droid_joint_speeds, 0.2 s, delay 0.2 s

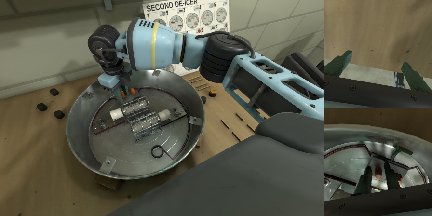R joints 115 13 -86 72 -95 92 -160, 588 -52 32, 1 1 -100, 62 -78 0, 28. L joints 42 100 3 128 108 -96 38, 342 412 149, 0 -1 -100, 0 -100 1, 110. Torso joints 379. Base. Head -26 52. Camera 192 -33 414, 56 -27 -78, -43 -90 0

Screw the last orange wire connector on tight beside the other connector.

[0.00, 0.00, 0.00, 0.00, 0.00, 0.00, 0.00, 0.97, 0.00, 0.00, 0.00, 0.00, 0.00, 0.00, 0.00, 0.00, 0.000, 0.000, 0.000, 0.00, 0.00, 0.00]
